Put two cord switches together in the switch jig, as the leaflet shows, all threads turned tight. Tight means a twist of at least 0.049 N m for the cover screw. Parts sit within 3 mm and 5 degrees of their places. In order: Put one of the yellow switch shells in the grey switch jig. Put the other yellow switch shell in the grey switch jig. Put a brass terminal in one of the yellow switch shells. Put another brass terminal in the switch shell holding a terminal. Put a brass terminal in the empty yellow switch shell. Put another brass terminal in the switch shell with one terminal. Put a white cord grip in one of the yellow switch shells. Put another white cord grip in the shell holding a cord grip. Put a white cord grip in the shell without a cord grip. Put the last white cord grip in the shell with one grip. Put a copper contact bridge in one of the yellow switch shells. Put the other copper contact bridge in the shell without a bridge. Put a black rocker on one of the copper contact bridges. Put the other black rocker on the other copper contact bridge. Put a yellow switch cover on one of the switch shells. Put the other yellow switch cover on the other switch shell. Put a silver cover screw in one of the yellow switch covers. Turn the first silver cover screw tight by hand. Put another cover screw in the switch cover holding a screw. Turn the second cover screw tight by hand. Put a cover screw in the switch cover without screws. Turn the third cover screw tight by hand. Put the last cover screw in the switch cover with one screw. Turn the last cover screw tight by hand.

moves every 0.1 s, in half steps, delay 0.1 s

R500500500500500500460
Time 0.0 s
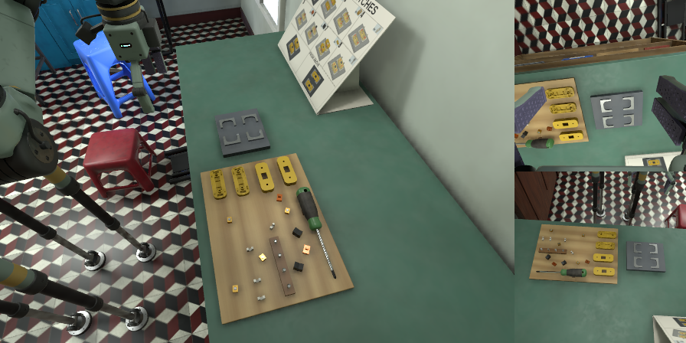C555 R443586364500600500489500599120e368551406

R511506494500510500460
R526518486500526500460
R549534473500546500460
R569550460500566500460e600528519
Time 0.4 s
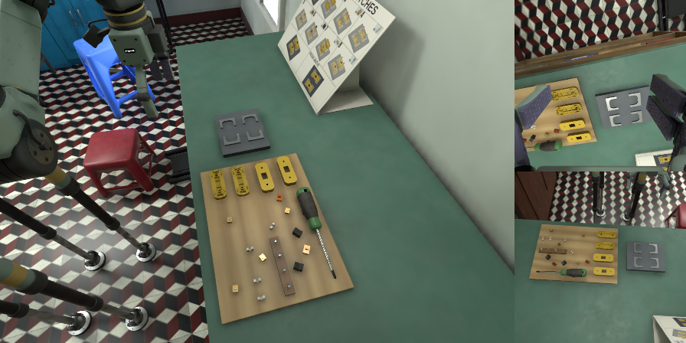C555 R448589361500600500505500600102e375554409

R589560449500584500460e629538516
R600568442500596500460e642548507
R604574439500600498460e642552495
R604578439500600498467e624530480
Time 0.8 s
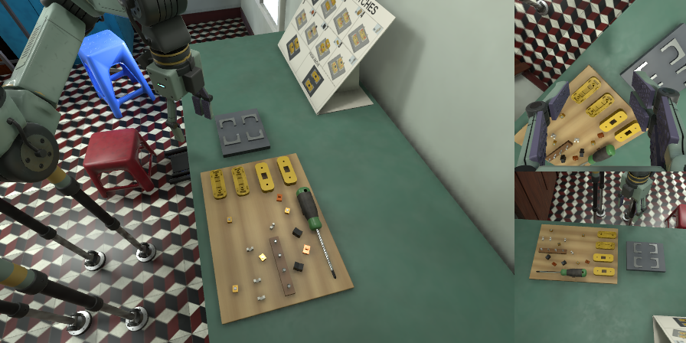C555 R467602350499600500564501577065e403563410

R593578445500590498500e603524475
R582578454498578498500e588538477
R560572467498558498500e565546484
R538564479498536498500e538538492
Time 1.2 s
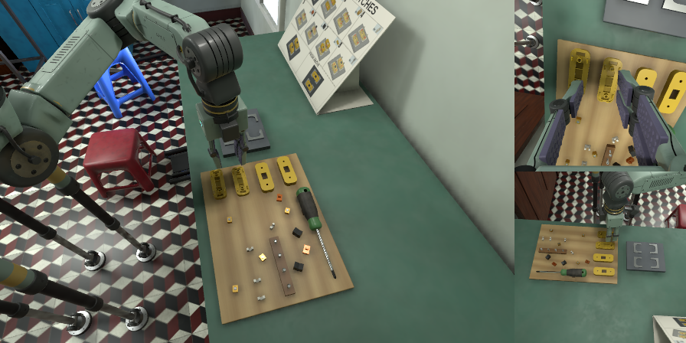C555 R484618341499600500595501532041e422569405

R518542491501516496500
R506522499
R502508500500502498500
hold
